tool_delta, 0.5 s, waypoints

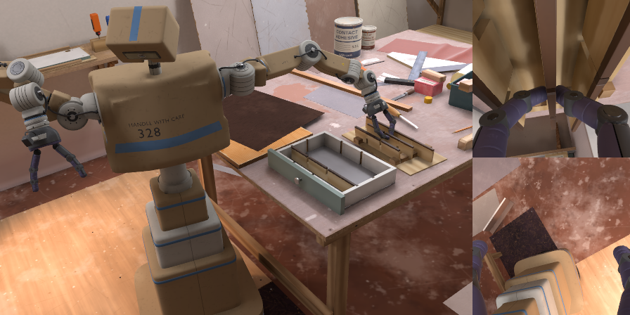R -542 677 1072, 23 90 -37, -97 25 2, 126, tips 0 -74 146, 0 74 147. L 524 920 1617, 35 83 -45, 87 -10 49, 1, tips 0 9 145, 0 -9 146. Base. Camera 981, -4 52 86, 100 8 0

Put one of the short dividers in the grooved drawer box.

R500500500500500500500 L466503448501499502499t500471481i500542468 B500500500
